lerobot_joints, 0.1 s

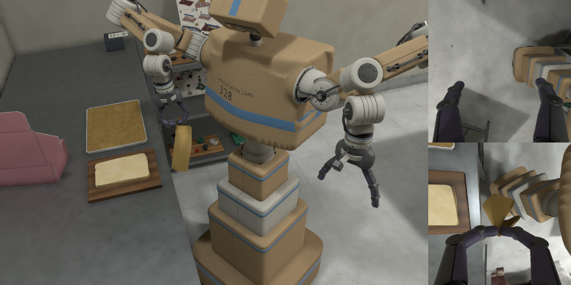R joints 132 24 -106 128 -61 35 48, 264 -147 170, -12 7 -99, -85 50 14, 0, tips 0 -10 130, 0 7 131. L joints 19 132 -4 132 -71 40 -140, 213 459 216, 0 0 -100, 0 -100 0, 126, tips 0 75 146, 0 -74 147. Torso joints 450. Base. Camera 915 734 904, -54 -59 -60, -70 71 -6
{"right_j1.pos": 132.0, "right_j2.pos": 24.3, "right_j3.pos": -106.0, "right_j4.pos": 127.6, "right_j5.pos": -61.1, "right_j6.pos": 35.0, "right_j7.pos": 48.3, "right_grip.pos": 0, "right_thumb_x.pos": 0.0, "right_thumb_y.pos": -9.5, "right_thumb_z.pos": 130.3, "right_index_x.pos": 0.0, "right_index_y.pos": 6.9, "right_index_z.pos": 131.5, "left_j1.pos": 18.9, "left_j2.pos": 132.4, "left_j3.pos": -4.2, "left_j4.pos": 131.6, "left_j5.pos": -70.9, "left_j6.pos": 39.8, "left_j7.pos": -139.5, "left_grip.pos": 100, "left_thumb_x.pos": 0.0, "left_thumb_y.pos": 74.6, "left_thumb_z.pos": 146.0, "left_index_x.pos": 0.0, "left_index_y.pos": -74.1, "left_index_z.pos": 146.5, "t1.pos": 450.5, "forward.pos": 0.0, "left.pos": 0.0, "turn_left.pos": 0.0}

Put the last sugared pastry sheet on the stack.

{"right_j1.pos": 127.8, "right_j2.pos": 25.1, "right_j3.pos": -111.3, "right_j4.pos": 124.5, "right_j5.pos": -61.3, "right_j6.pos": 29.5, "right_j7.pos": 41.4, "right_grip.pos": 0, "right_thumb_x.pos": 0.0, "right_thumb_y.pos": -1.8, "right_thumb_z.pos": 125.5, "right_index_x.pos": 0.0, "right_index_y.pos": -6.0, "right_index_z.pos": 123.6, "left_j1.pos": 19.0, "left_j2.pos": 132.3, "left_j3.pos": -4.3, "left_j4.pos": 131.7, "left_j5.pos": -70.9, "left_j6.pos": 39.7, "left_j7.pos": -139.6, "left_grip.pos": 100, "left_thumb_x.pos": 0.0, "left_thumb_y.pos": 74.6, "left_thumb_z.pos": 146.0, "left_index_x.pos": 0.0, "left_index_y.pos": -74.1, "left_index_z.pos": 146.5, "t1.pos": 450.9, "forward.pos": -0.1, "left.pos": 0.1, "turn_left.pos": 0.0}
